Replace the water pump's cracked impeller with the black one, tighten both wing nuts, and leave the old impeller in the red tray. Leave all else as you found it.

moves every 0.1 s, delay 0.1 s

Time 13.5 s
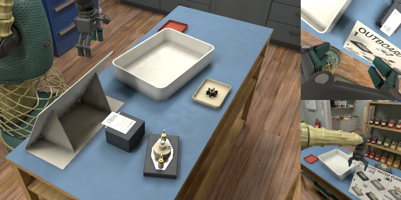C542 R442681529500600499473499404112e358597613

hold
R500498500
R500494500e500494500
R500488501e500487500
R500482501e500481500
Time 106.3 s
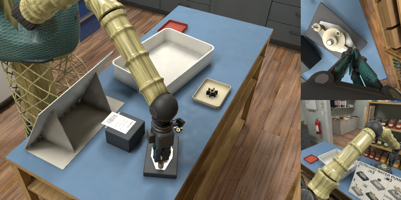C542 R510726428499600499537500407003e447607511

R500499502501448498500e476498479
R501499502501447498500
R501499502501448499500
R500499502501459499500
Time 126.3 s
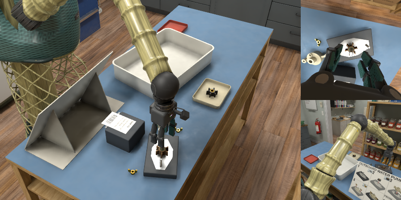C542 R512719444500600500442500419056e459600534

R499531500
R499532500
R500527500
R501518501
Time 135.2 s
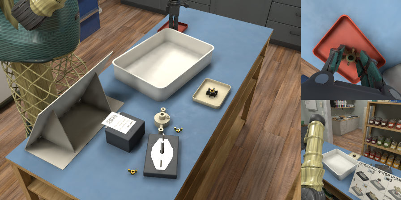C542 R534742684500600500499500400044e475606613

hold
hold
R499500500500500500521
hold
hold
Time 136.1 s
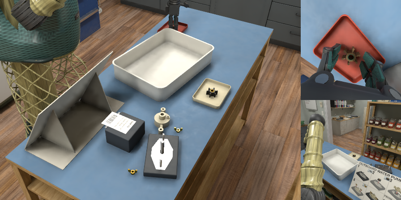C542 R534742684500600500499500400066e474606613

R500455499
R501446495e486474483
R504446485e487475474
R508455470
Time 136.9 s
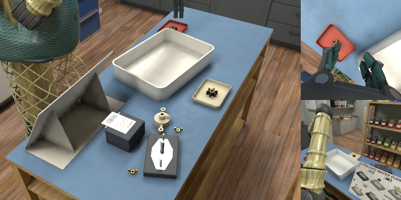C542 R540710662500600500499500400066e465588593

R515500440e499502458
R515500440e498502461
R515500440e497503461
R516500439e497504462
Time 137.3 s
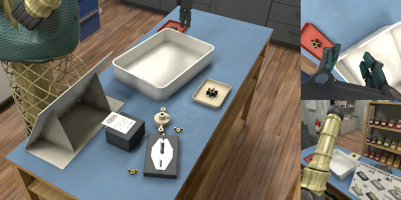C542 R546710636500600500500500400066e465589574

R516499439e496506463
R516500441e496507465
R515500441e496508466
R516500439e495509466
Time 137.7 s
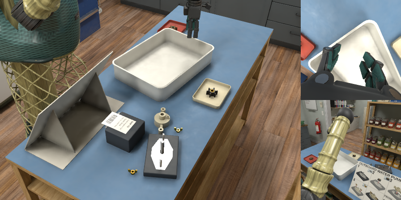C542 R553710610500600500500500400066e463592557

R516500439e495511467
R515499440e495511469
R515499441e495512471
R516500441e496513473
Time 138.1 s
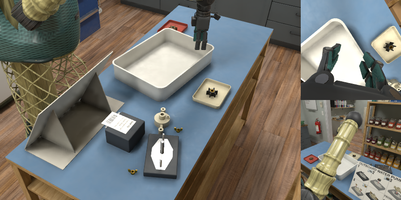C542 R560710583500600500500500400066e461597543

R516501440e497515474
R516500440e497515475
R515501441e498517477
R515506443
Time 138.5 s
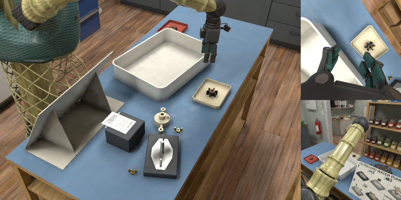C542 R567710557500600500500500400066e459603531

R513518450
R510530461
R506535477
R503531491
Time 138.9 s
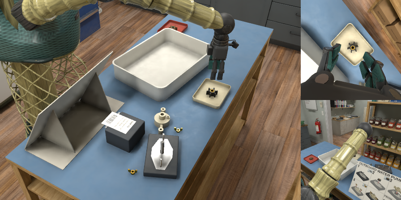C542 R572719537500600500500500400066e461613524

R501518499
R500506501e501505497
Re499503496
hold
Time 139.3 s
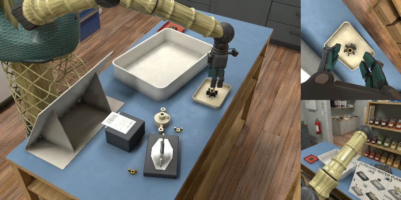C542 R573726536500600500500500400066e463618523

R500500501500499500500
hold
R500499501
hold
hold
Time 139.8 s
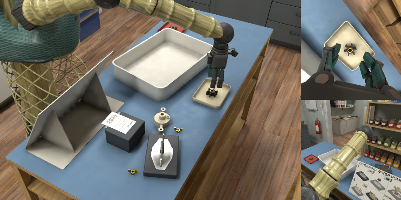C542 R573726536500600500501500400066e463618522

R500499501
hold
R500499501
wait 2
R499508501
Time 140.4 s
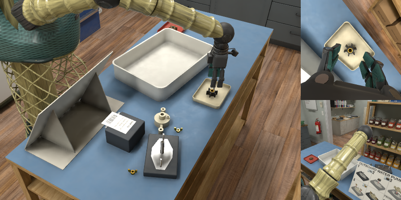C542 R573726536500600500501500400066e463618522

R499517501
R499527501
R499531501
R499530501
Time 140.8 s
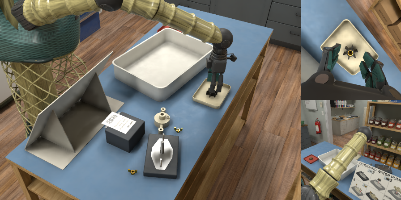C542 R572735536500600500501500400066e465621522

R500523501
R500514500
R499506500
hold
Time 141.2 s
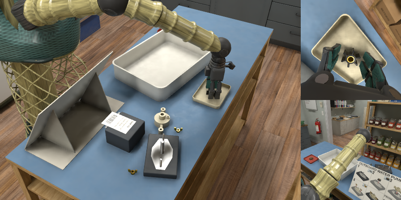C542 R572743537500600500501500400066e468626523

hold
hold
hold
R500500500500500500460
R500500500500500500460
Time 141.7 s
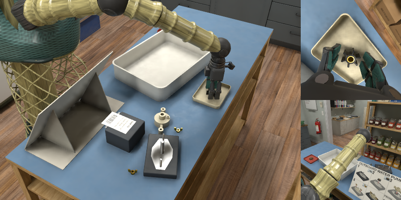C542 R572744537500600500501500400066e468626523

R500499501500500500460
R500500501500500500490
R500493501500500500490
R500482500500500500490e494492497
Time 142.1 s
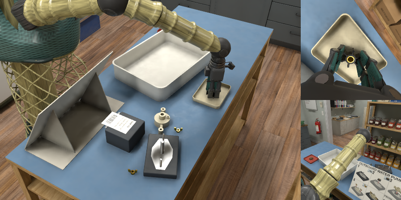C542 R572744537500600500501500400044e468626523

R499466500500502500500e490484496
R498453500500504500500e488477499
R496446496500506500500e484472499
R491448489500507501500e481473496
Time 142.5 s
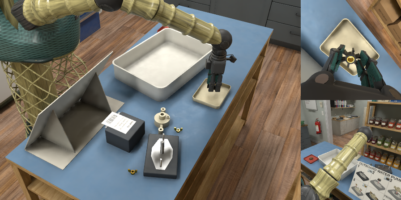C542 R572731536501600500498500400044e464619522

R484457477500508501500e476477487
R476472464500508501500
R470485454501508500500
R467494451501508500500
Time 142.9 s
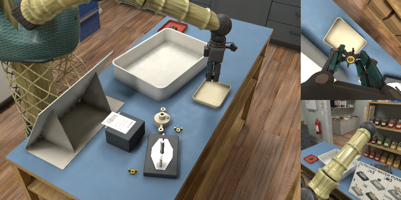C542 R566713527500600499486499401044e454609517

R467499451500508501500e469495472
R467500452499509501500e470497473
R467500451499509501500e469498474
R467499451500508500500
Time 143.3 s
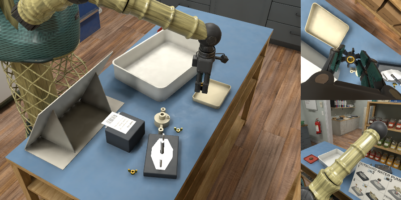C542 R552711505500600500474500403044e440606504

R467500451500508500500
R467500451500508501500
R467499450500508501500e470504479
R467499450499508500500e469505479
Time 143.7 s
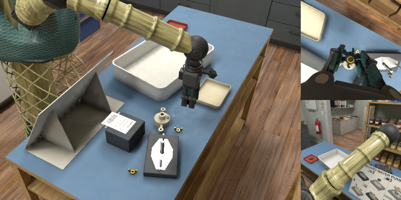C542 R537711484500600500462501407044e426606494

R467500451499508500500e471505480
R467499452500508501500e473506482
R468500453500508501500e474507484
R469502453499508500500e476508485
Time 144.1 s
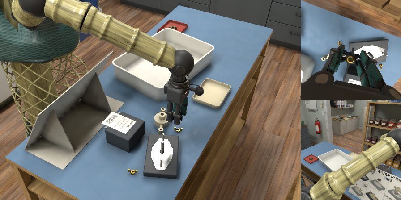C542 R523711462500600501451501413044e413608485

R475507462499507500500e483508488
R483515476500506501500e492510491
R493516489
R498510497499501500500
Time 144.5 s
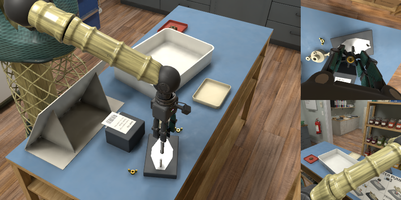C542 R512715445500600501442501418044e405613479

R500502501
hold
hold
hold
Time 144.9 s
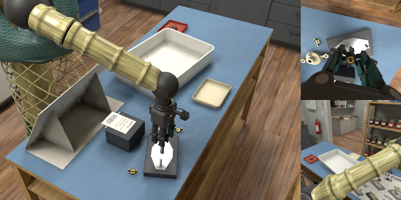C542 R511718444500600500442500419044e405613479

hold
R499501500500501500500
R499504499
R500506500
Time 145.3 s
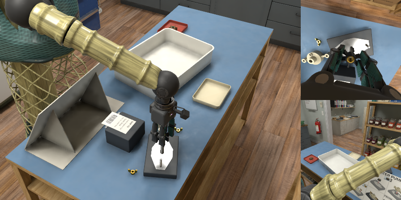C542 R512718444500600500441500419044e405613479

R501505501
R500504502
R500503502
R500504501
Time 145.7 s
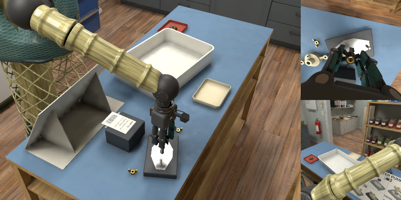C542 R512720444500600500441500419044e406614479

R500505500
R500505500
R500505501
R500504502
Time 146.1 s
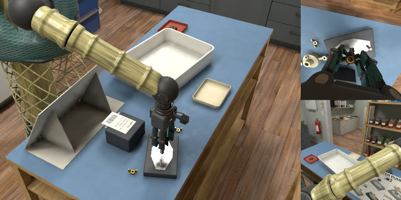C542 R512723444500600500441500419044e407615479

R500505502
R500505501
R499505501
R499505501
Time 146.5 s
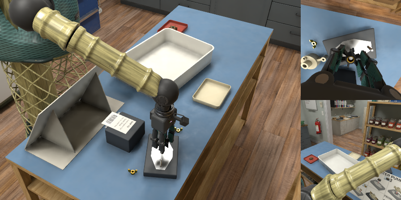C542 R512725444500600500441500419044e408616479

R500504501
R500504501
R500504501
R500505501
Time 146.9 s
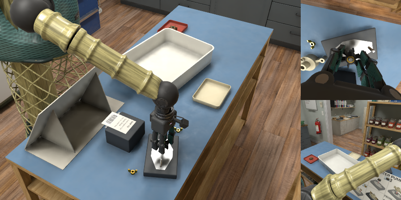C542 R512728444500600500441500419044e408617478

R500505501
R500505501
R500504501e499504498
R499504501e499505497
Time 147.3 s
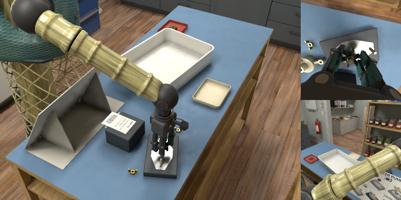C542 R512730444500600500441500419044e409618478

R499505501
R500505501
R500505501
R500505501
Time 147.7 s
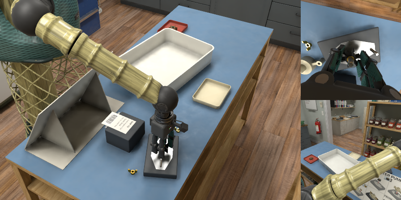C542 R512733444500600500441500419044e409619478

R499505501
R499505501
R500505501
R500505501
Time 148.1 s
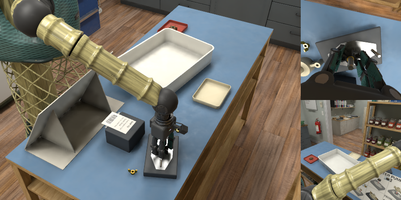C542 R512735444500600500441500419044e410620477

R500504501
hold
hold
R500499501
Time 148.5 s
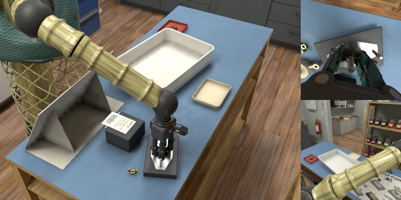C542 R512736444500600500441500419044e411621478

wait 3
R500500501500500500510
hold
hold
R500499500
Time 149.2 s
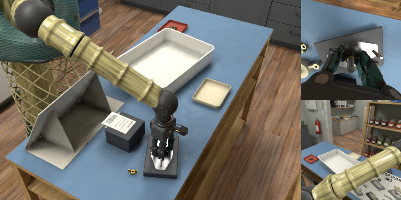C542 R512737444500600500441500419054e411621478

R500498500
R500491501
R499482501
R499469501
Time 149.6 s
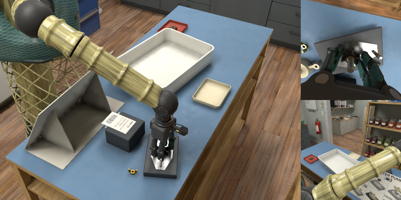C542 R512736444500600500441500419055e410620478

R499460502500499500500e489485503
R500459506500496500500e489485503
R501465511500493500500e490487503
R501478522500490500500e493488504
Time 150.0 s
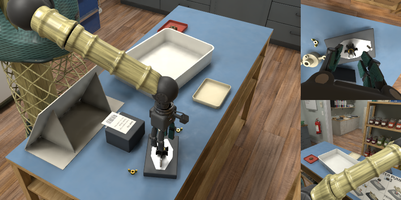C542 R511721445500600500443500418055e406614479

R501491535500489501500e496488505
R501499545500488501500e499489506
R502501552500487500500e500489506
R501503555500486500500e501489507
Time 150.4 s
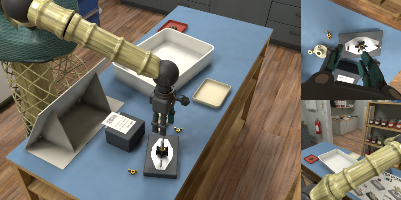C542 R512715458500600500457500410055e404609481

R501503554500486500500e504490507
R501506551500486500500e506493507
R502510546501487500500e508496506
R501516533501489500500e509502503
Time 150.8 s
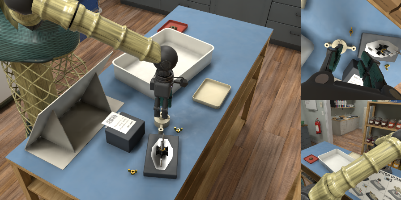C542 R513717481500600499477499403055e405604484

R501519519501492500500e509507499
R500516508501496500500
R500508502501498500500
hold
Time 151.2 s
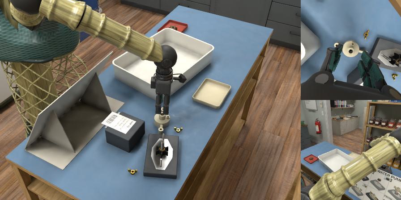C542 R513724491500600500489500401055e409605485

hold
hold
hold
R500509501499500500491
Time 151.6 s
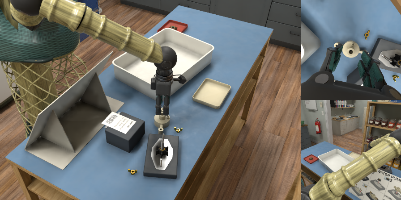C542 R513725491500600500490500401055e409606485

R499519501
R500525501500500500500
R500525500e508512496
R499517500
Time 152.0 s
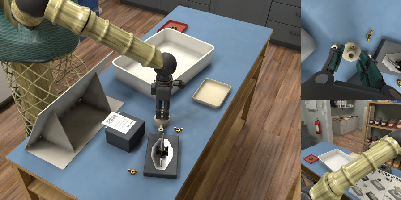C542 R513733491500600500490500401046e412608485

R500507500
hold
hold
hold
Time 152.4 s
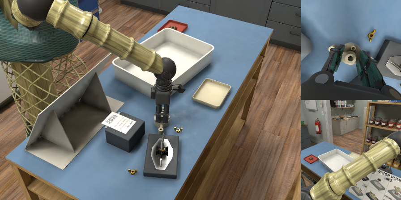C542 R513737491500600500490500401046e413610484

hold
R500499501500500500460
R500499501500500500460
R500499501500500500460
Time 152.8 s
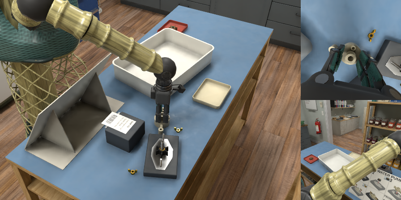C542 R513737491500600500490500401039e413610484

R499499501500500500470
hold
hold
R500493500
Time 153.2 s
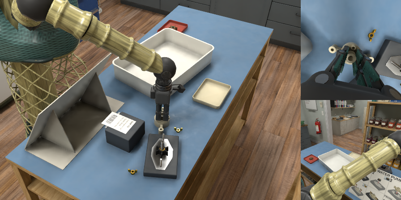C542 R513736491500600500490500401023e413610484

R500480500
R500464500e486487502
R500449500e481483503
R499446493e479484502
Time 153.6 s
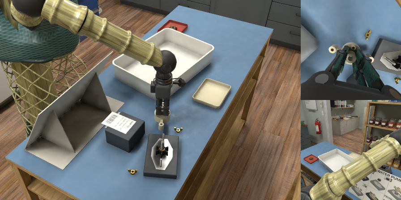C542 R513726490500600500490500401023e410607485

R499455481e482491499
R499471465e486501494
R499487449e490511489
R499496440e493516487
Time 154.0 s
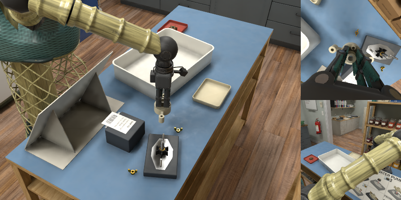C542 R513709480500600500490500401023e402603484

R498499437e496518488
R498500441e499518490
R498501447e502516492
R499507461e504513494
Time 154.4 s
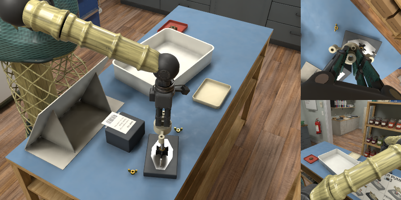C542 R512709453500600501490501401023e400611478

R499517477e506512496
R500519491e505510497
R500511498e502505498
R500502502
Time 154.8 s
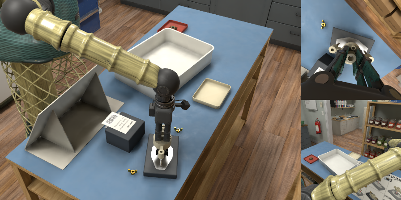C542 R512715444500600500490500401023e402617476

hold
hold
hold
hold
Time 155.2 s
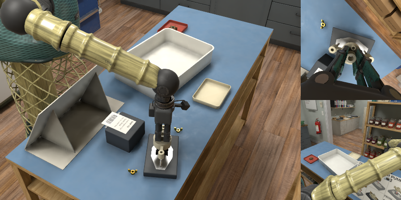C542 R511715444500600500490500401023e402617476

R500501500500501500500
R500504499
R500505500500501500500
R500505501
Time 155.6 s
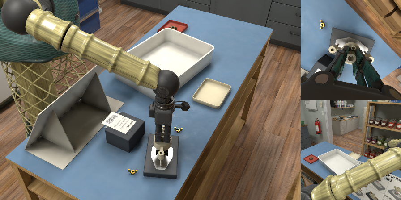C542 R512717444500600500489500401023e402617476

R499503502
R499503502
R500504501
R500505501
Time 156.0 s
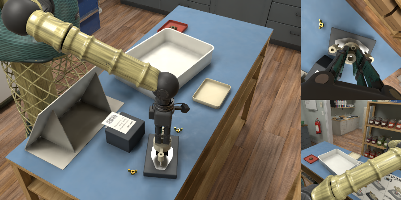C542 R511719444500600500488500401023e403618476

R500505500
R500504500
R500504501
R500504502
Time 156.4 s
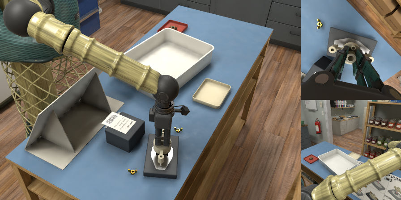C542 R512721444500600500488500401023e403619476

R500504501
R500504501
R499504501
R499504501
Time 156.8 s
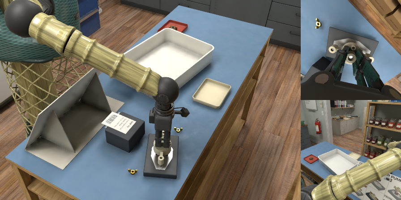C542 R512724444500600500488500401023e404619476

R500504501
R500504501
R500504501
R500504501
